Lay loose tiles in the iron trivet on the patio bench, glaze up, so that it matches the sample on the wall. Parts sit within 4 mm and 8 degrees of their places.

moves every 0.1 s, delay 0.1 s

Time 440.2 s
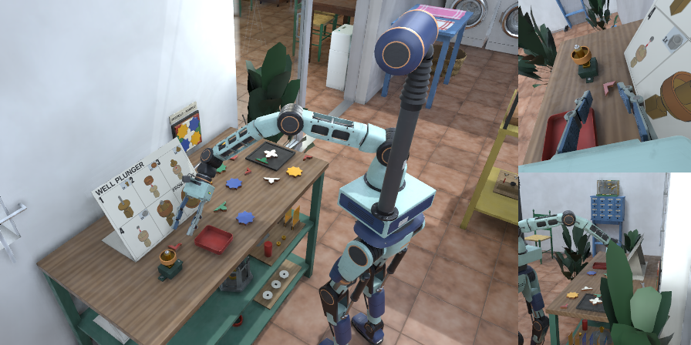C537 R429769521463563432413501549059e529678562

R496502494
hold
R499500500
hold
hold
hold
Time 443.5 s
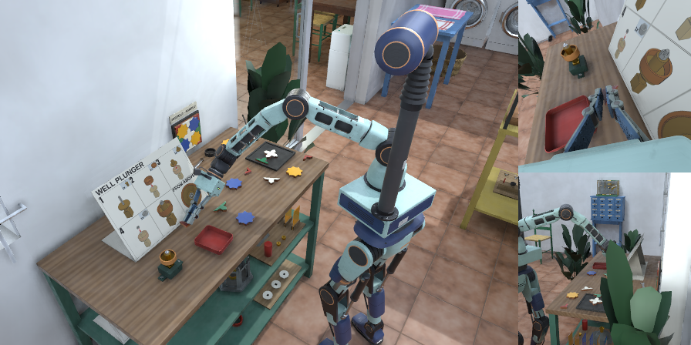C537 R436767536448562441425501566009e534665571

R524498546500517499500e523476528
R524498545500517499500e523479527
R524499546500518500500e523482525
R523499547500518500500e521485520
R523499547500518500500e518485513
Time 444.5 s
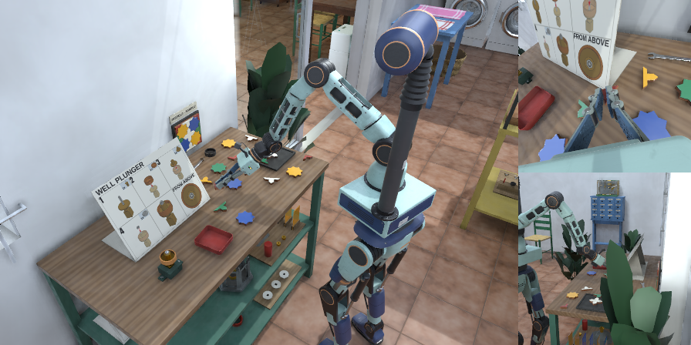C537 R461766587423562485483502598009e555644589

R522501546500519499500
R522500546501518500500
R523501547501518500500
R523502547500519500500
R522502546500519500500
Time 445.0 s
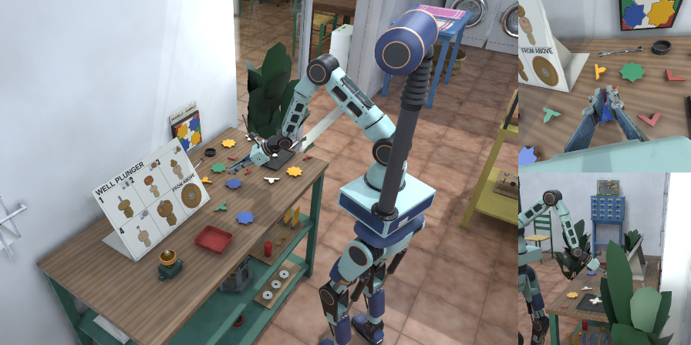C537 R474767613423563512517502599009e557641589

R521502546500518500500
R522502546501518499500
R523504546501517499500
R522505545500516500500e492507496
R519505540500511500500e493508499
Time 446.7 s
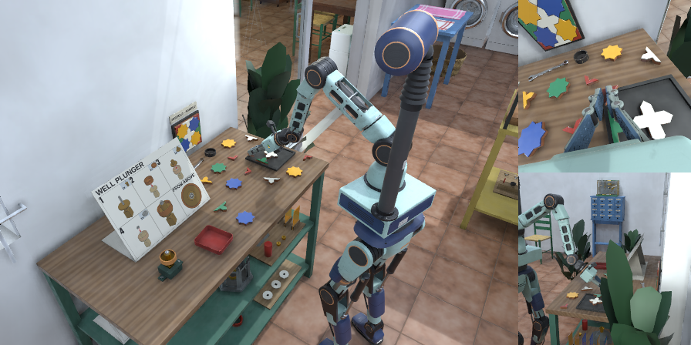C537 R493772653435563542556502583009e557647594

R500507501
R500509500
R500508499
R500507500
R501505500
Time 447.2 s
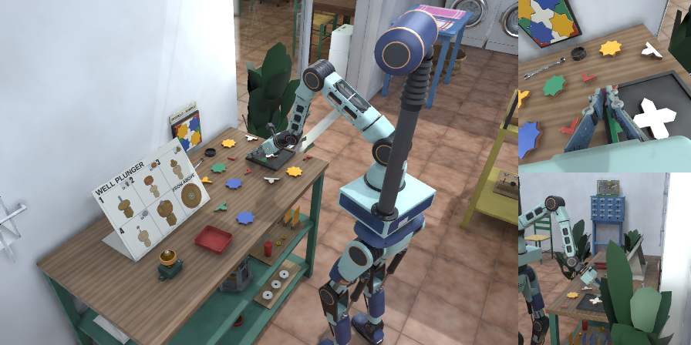C537 R493776653436564542556502583009e555649595

R500503500500500500510
hold
R500501500
hold
hold
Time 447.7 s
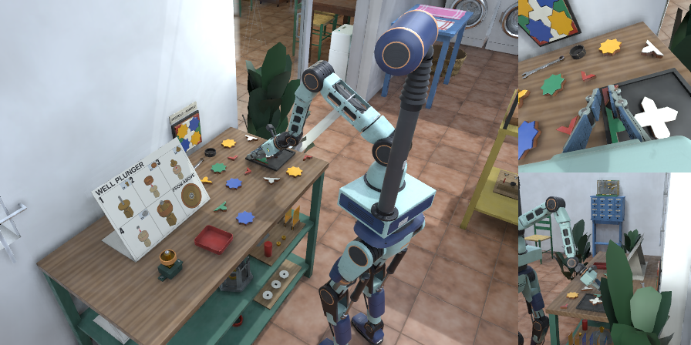C537 R493777653436564542556502583019e555650595

hold
R500494500
R499488500500499500500
R495481499500498500500
R489478498500496499540
R475482496499494499500
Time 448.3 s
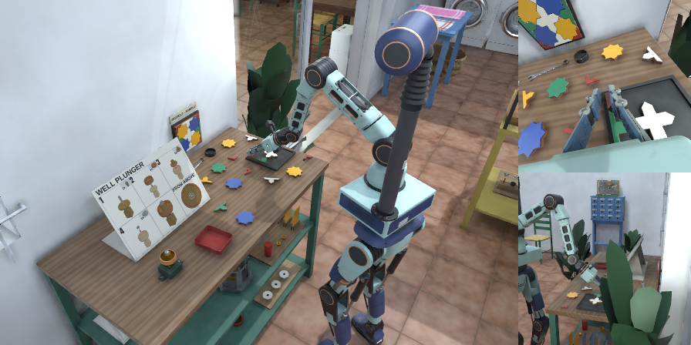C537 R491771653435564541554502584019e557647594

R465490495499493499500
R464498498500493499500
R470503500500494499500
R480506502
R488506503500498500500
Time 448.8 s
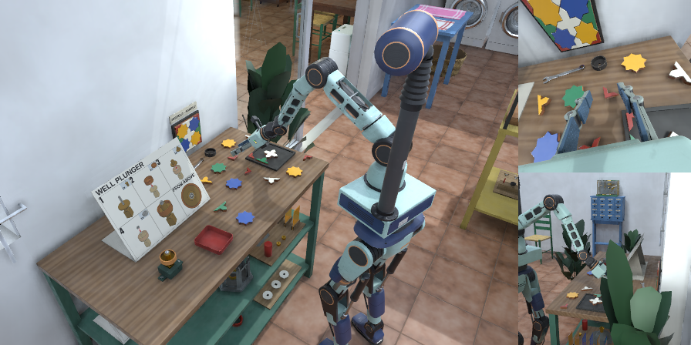C537 R475768652432566533545501589059e557647595

R492505502
R496503502
R498502500
hold
R499500500
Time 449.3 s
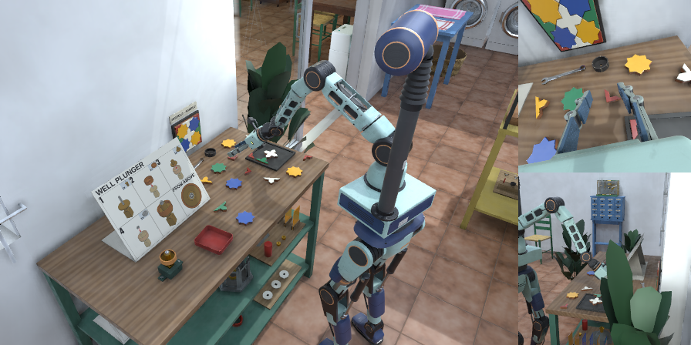C537 R472770652432566532543501590059e556651597

hold
hold
hold
R495504503500500500463
R490509506
R490514506500501500500
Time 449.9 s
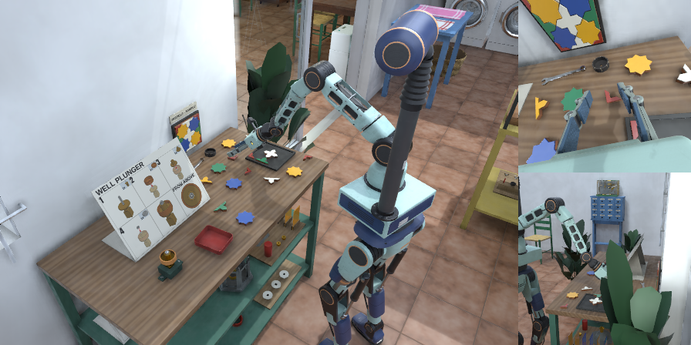C537 R471771653432566532543501590059e556652598

R493517504
R497515502
R499511502
R500507500
R500503500
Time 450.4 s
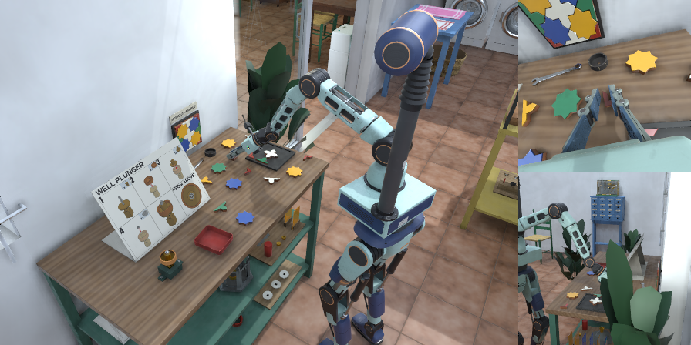C537 R468778655432566532544501590022e552659599

hold
hold
R500500500500500500478
hold
hold
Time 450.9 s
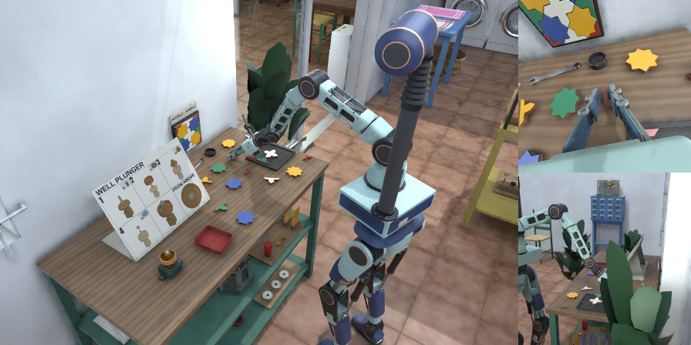C537 R468779655432566533544501590021e552660599

hold
hold
hold
hold
hold
R500493500
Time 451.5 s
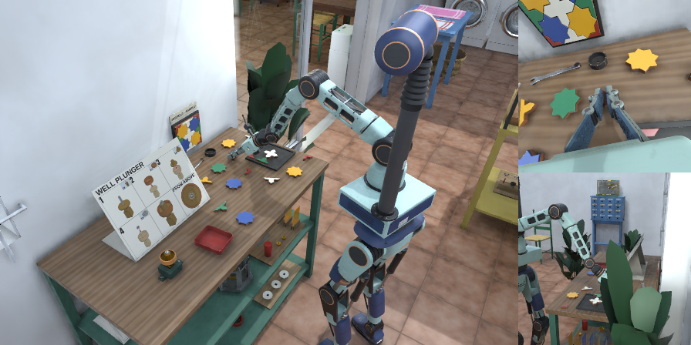C537 R468779655432566533544501590009e552660599

R502485499
R510477496499501500500
R521475492499502500500
R535479487500503500500
R545487482500503500500
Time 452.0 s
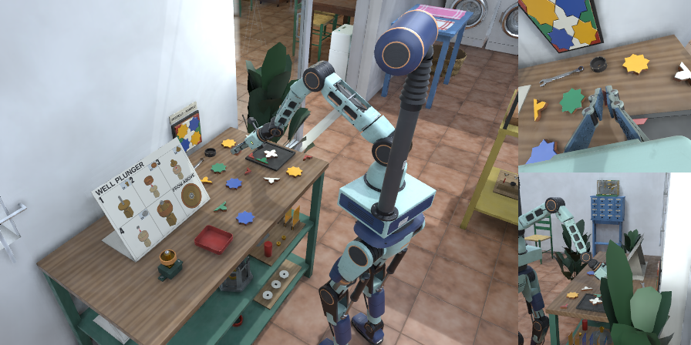C537 R477769651433566534547502588009e556647595

R550494481500504500500
R553498481500504500500e511480491
R553501480500504500500e510484494
R551503480500504500500e508488496
R544506482500503499500
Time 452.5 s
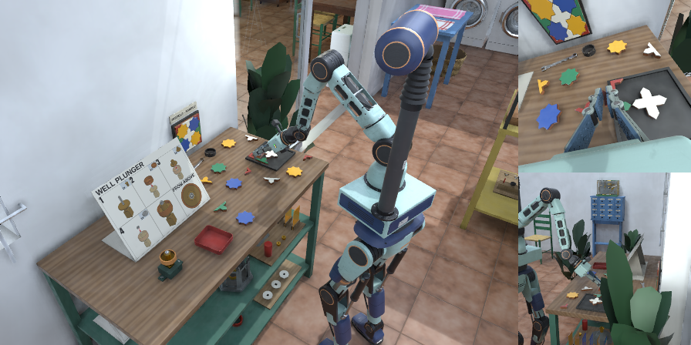C537 R502767642435565539553502585009e561638590

R536508486500503499500
R525509491
R516509494
R509508497
R505506498
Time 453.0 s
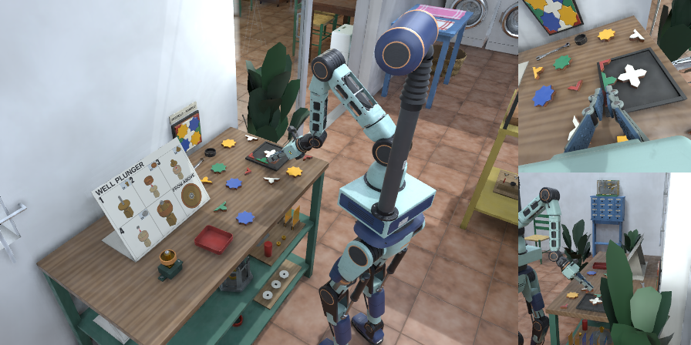C537 R517771636437566541555501583009e561639591

hold
R500501500
hold
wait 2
R501501500499500500500
R501503500
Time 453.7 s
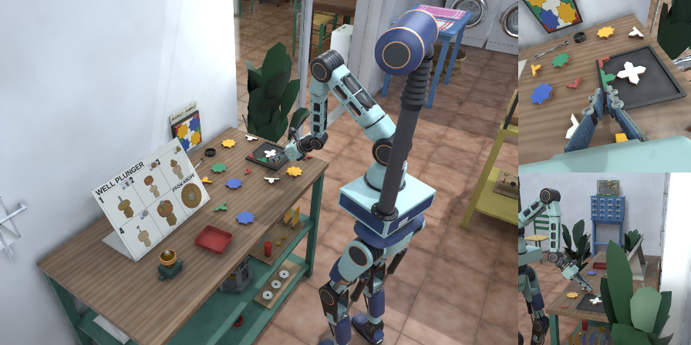C537 R518772636437566541555501583009e561639591

R500507500
R500509500
R500509500
R500507500
R500505500
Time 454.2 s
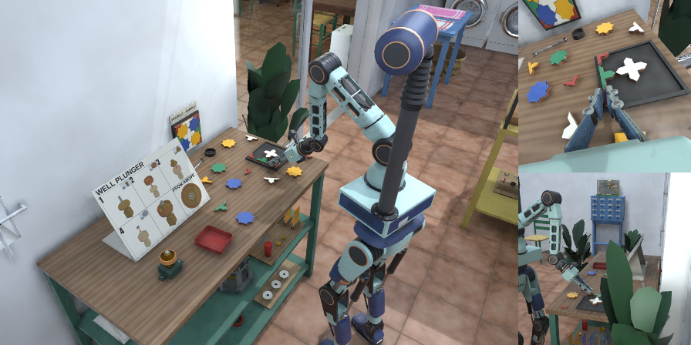C537 R518776636437566540555502583009e560642593

R500503500500500500510
hold
hold
hold
hold
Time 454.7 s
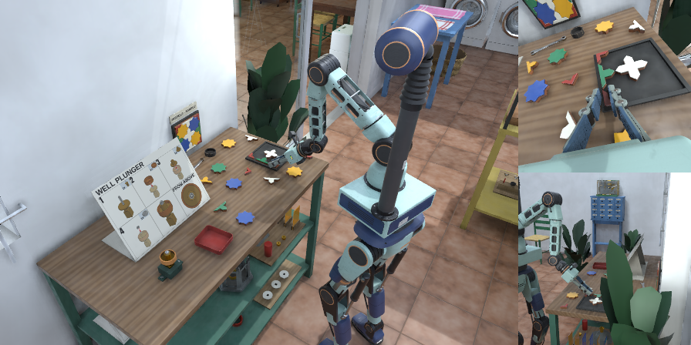C537 R518777636437566540555502583019e559644594

hold
R500494500
R499488500500500500540
R497485498500502500500
R495488496499505499500e490489473
R493489495499506499500e470496449
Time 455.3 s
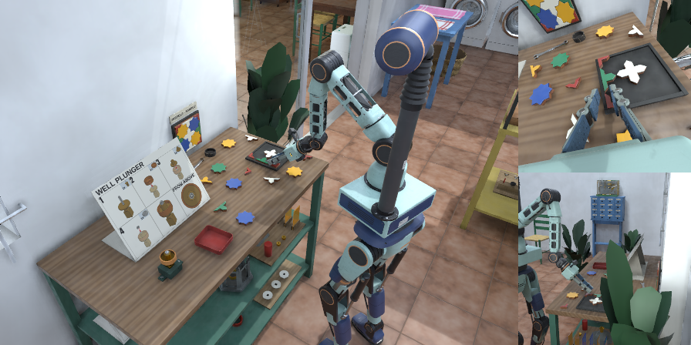C537 R517772636439567542558502581037e559639588

R491491493499507499500e457508431
R488493493500507500500e454520421
R486495494501507500500e461527422
R485495493501507500500e471529428
R487495493501507500500e481526437
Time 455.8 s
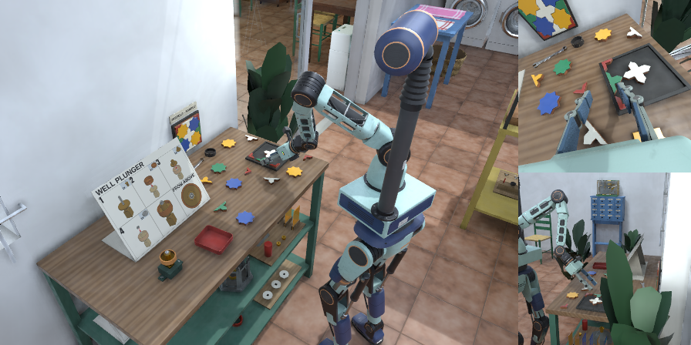C537 R511768632445568548567502574059e539648550

R485496492501508500500e488526440
R476498488501512499500e494528434
R469499486501515499500e500523439
R470501488501515499500e503517457
R475504494500512499500e501514476
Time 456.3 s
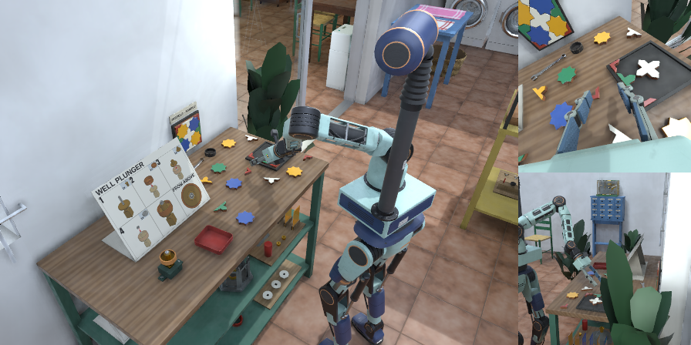C537 R498767626458568560582501557059e537659522

R482507499500507500500e498513488
R488507501e496513496
R493506503e496511498
R496504503500500500500e497509499
Re499505498
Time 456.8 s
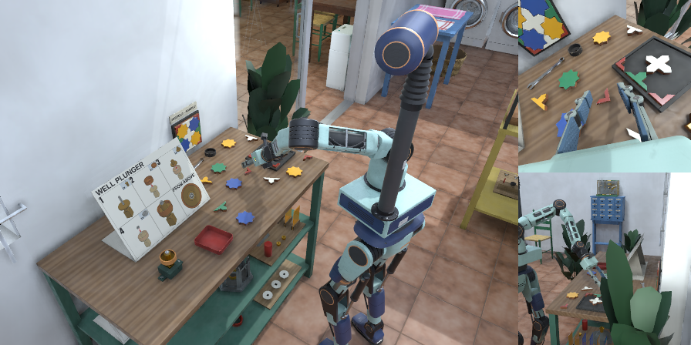C537 R492770626462568562585501552059e535664519

hold
R500500501
hold
hold
hold
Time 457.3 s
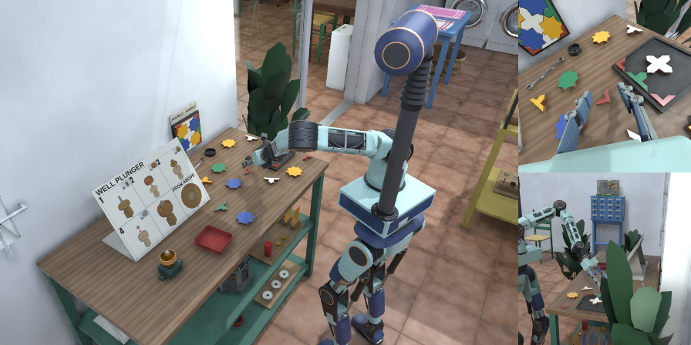C537 R492771627462568562586501552059e535666519

R497504505500500500463e497508499
R494509510500500499500e493518504
R493514510e492523504
R495516506e494523499
R498515502500499500500e496522496
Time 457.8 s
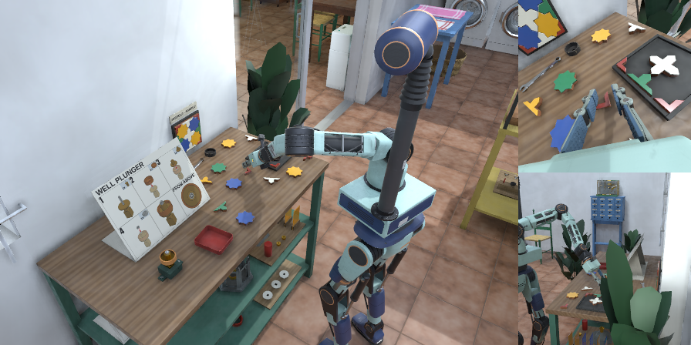C537 R490775630463569562586500552027e533672520

R499512501e497520497
R500507500e499513495
R500503500e500508495
R500501499
R500501500
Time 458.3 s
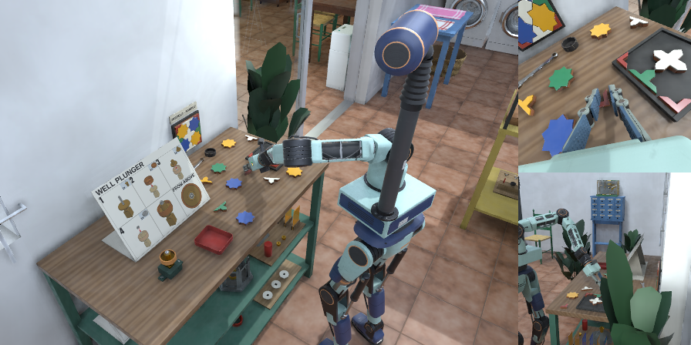C537 R489779631462569562585500552022e532680518

hold
R500500500500500500478
R500500500
hold
hold
hold
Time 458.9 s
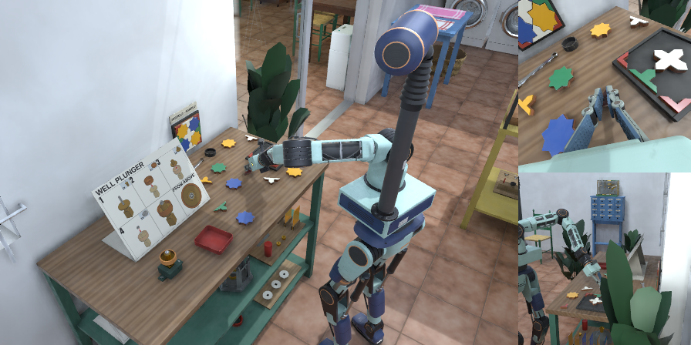C537 R489780631462569562585500552010e532681518

hold
hold
hold
R501493500e501498499
R502486501e502495497
R508479505500498500500e502490500
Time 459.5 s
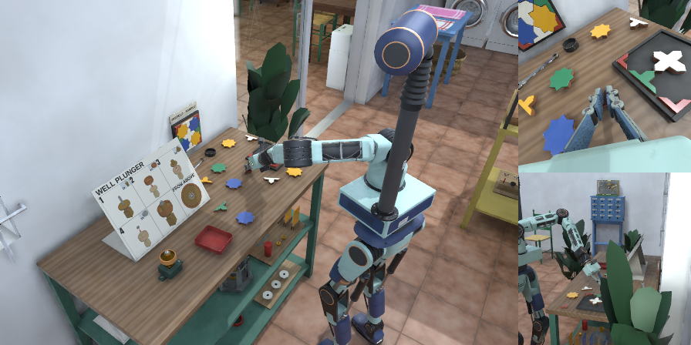C537 R490777631462569562585500553009e532679517

R517476512500496500500e501489504
R528480521499493500500e496501513
R538486527499490500500e491511522
R542492530500489501500e489517533
R543495532500489501500e489513547
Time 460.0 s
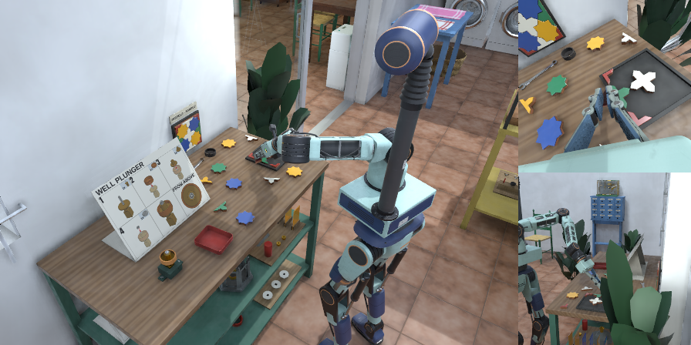C537 R506767642453569555577501564009e529681526

R543498532500489500500
R543500533500488500500
R543503532500488501500e497518565
R541504531500489501500e503519566
R537506527500491500500e507517558
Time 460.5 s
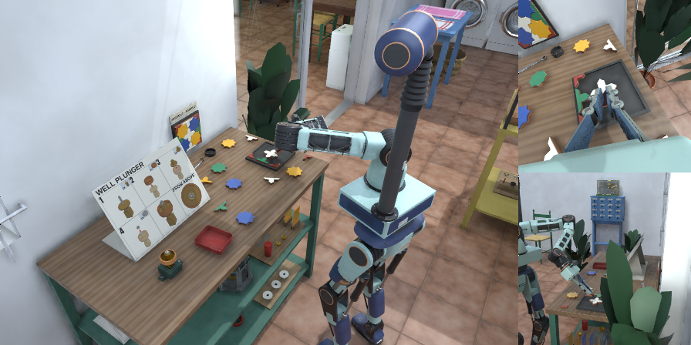C537 R526768658443569545563501578009e527686552

R530507521500493500500e509516546
R521507515e507513529
R513506510500499500500
R507506505
R503505503
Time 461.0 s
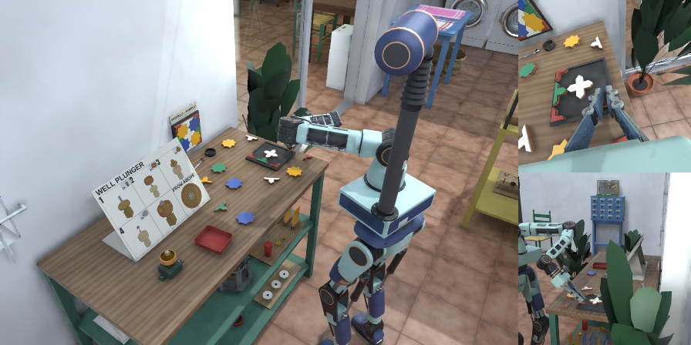C537 R539771667439569540556501583009e530694574

R501503501
hold
R500501500
hold
hold
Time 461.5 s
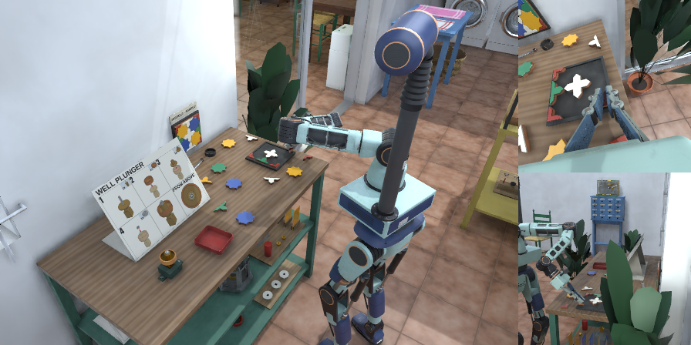C537 R539772668439569540556501583009e531695575

hold
R500501500
R500503501
R500507501
R500509500
R500509500e500507500
R500507500e500509499
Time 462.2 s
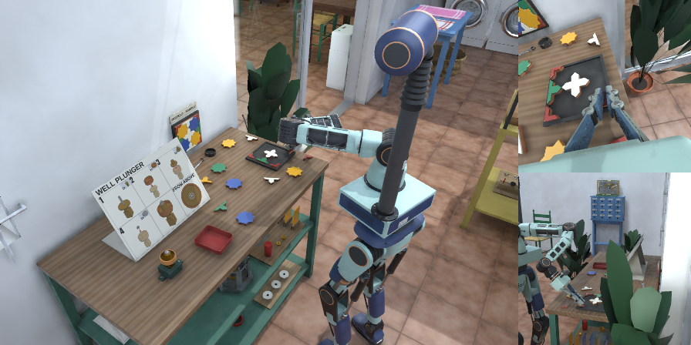C537 R539776668439569540556501583009e531697576

R499505500e500506499
R500503500500500499510e501501501
hold
hold
R500501500500500500500
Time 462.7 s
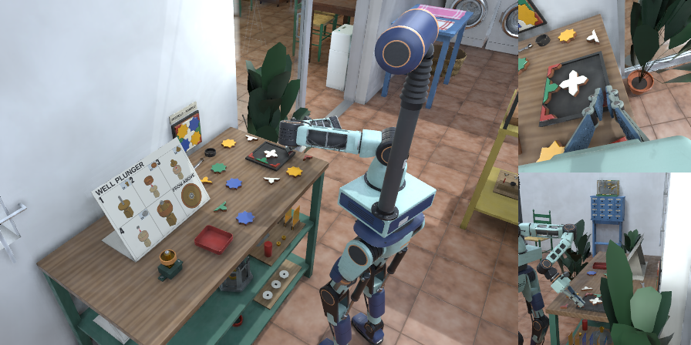C537 R539777668440569540556501583009e531698576

hold
hold
hold
hold
R500494500
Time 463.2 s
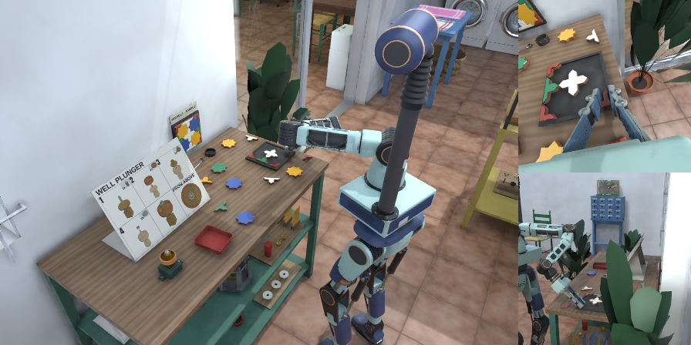C537 R539778668440569540556501583019e531698576

R502487499
R507481496500498500500e501491503
R515479494500496500540e502494507
R527484489500494500500
R537488485500492501500
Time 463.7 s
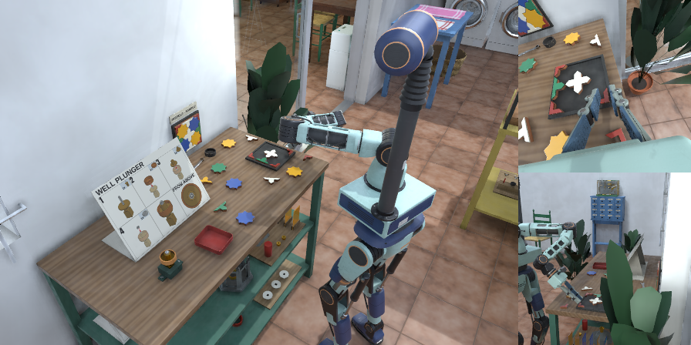C537 R544769666438569538553500585027e531695577

R542493483500490501500e521472543
R541497483500490501500e529460549
R536499485499492501500e529468542
R529503487499494500500e525479532
R518506491500496500500e519487522
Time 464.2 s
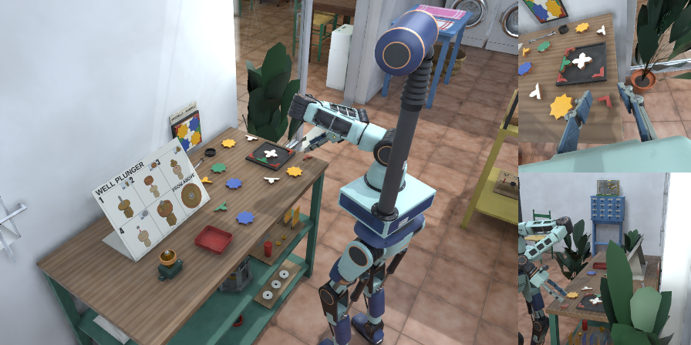C537 R564767658433568528540501592059e542682596

R509509496e513493514
R502508499499499499500e506494506
R499504501e504493503
R498502501e504491502
Re503491501
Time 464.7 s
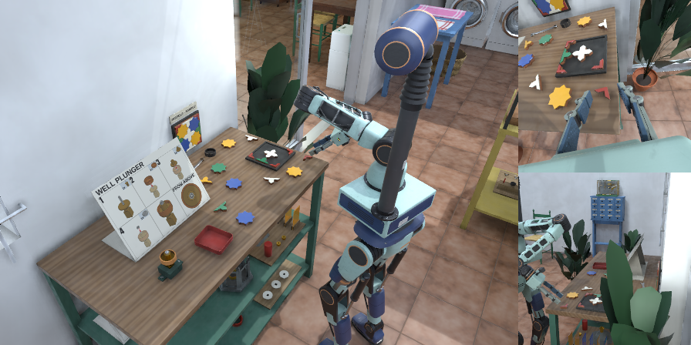C537 R568770656432568526537501593059e549677603

hold
hold
hold
R494504502500500500463
R489509504
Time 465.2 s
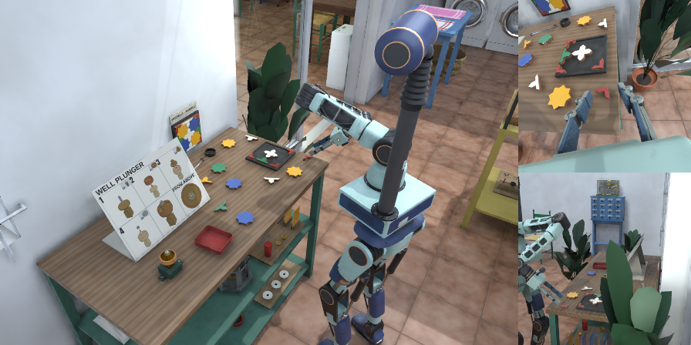C537 R567771656432569526537501593059e549675604

R489514504501500501500
R492517503
R496515502
R499512501
R500507500
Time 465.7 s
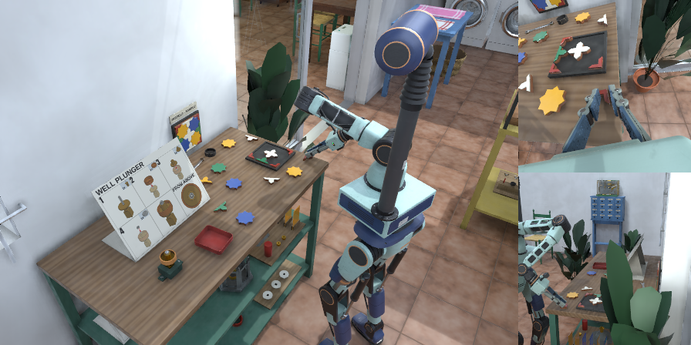C537 R563778658431568527537501593022e549679604

R500503500
hold
hold
R500500500500500500478
hold
hold
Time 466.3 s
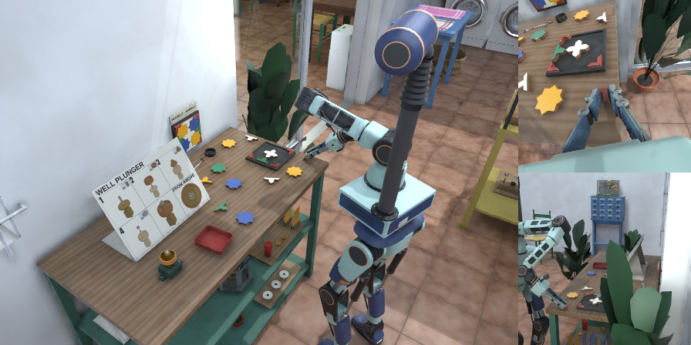C537 R563779658431568527537501593017e549680605

hold
hold
hold
hold
hold
R500494500e496498496
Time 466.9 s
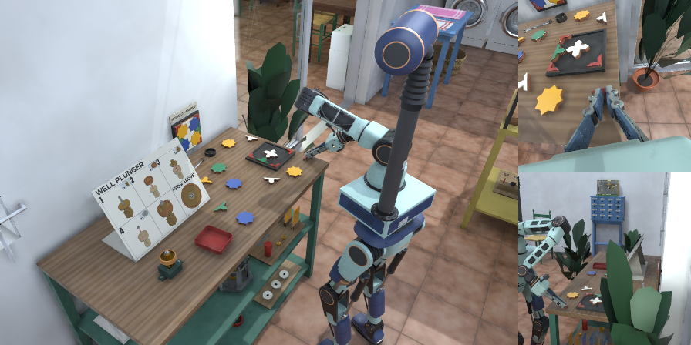C537 R563779658431568527537501593009e549680605

R499487500
R493480503500501500500
R485476508500502500500
R474480515500503500500e490481480
R464486520500505500500e488486477
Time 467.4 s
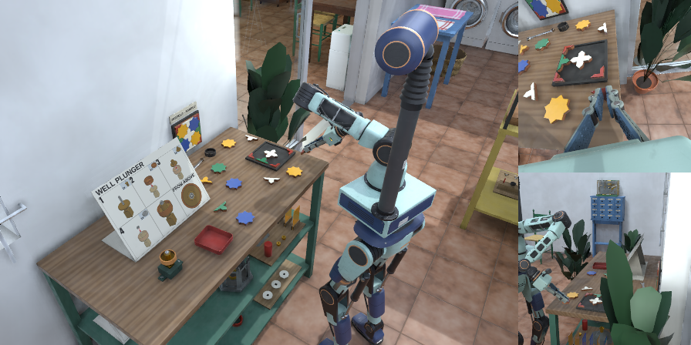C537 R558770660432568528539501592009e547673601

R458491523500506500500e488489477
R458494524500506500500e489493480
R458497524500506500500e490497482
R458500524501506500500e491498484
R458502523501506500500e492502487
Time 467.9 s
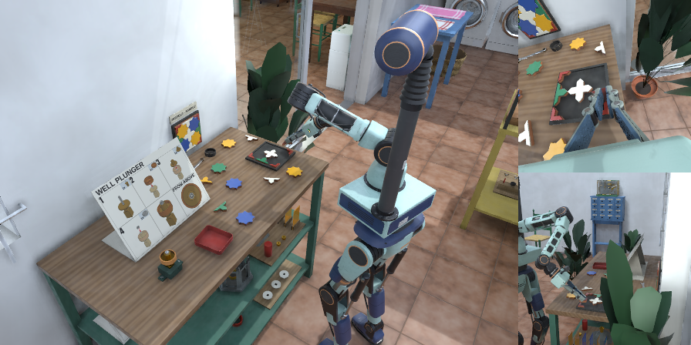C537 R533767674436568535549501587009e541669589

R459503523500506500500e493504490
R463506520500505500500e494508494
R472507516501504500500e495509496
R480508511
R487508508
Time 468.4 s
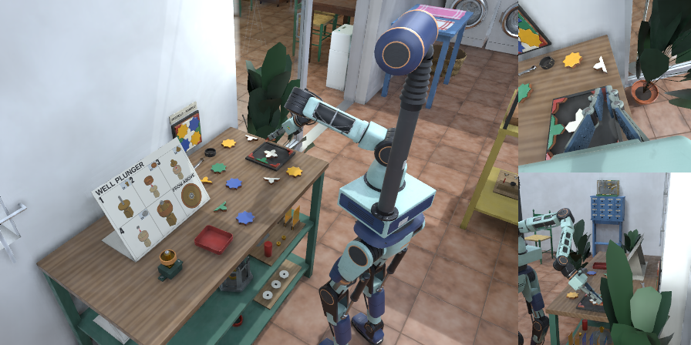C537 R516769683438568540555501584009e539672586

R494507504500501500500
R498505502
R499503500
hold
hold
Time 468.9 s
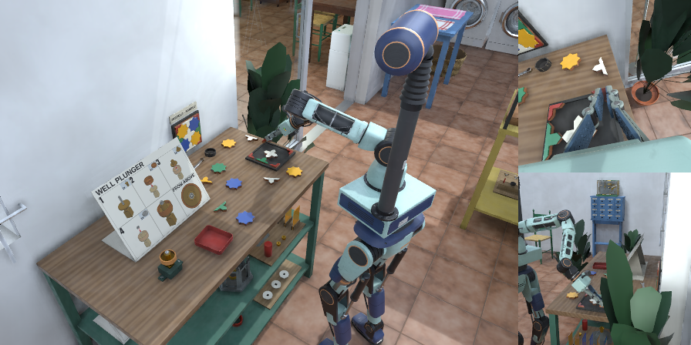C537 R514772685439568540556501583009e538674587

R500500500
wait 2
R501502500501500501500
R501504500
R501507500501500501500
R500509500
R500509500
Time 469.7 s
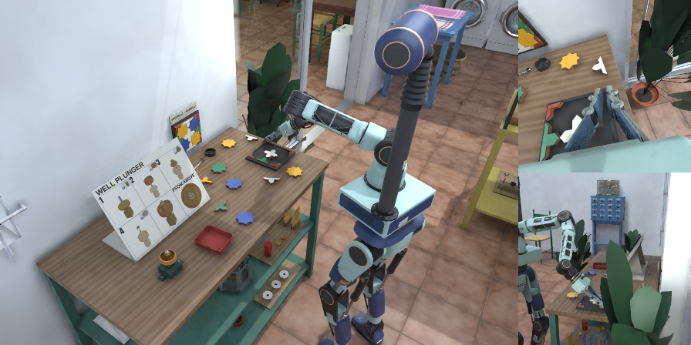C537 R514774685438567541556501583009e538675587

R500508500
R500505500e499505500
R500503500500500500510e498505498
hold
hold
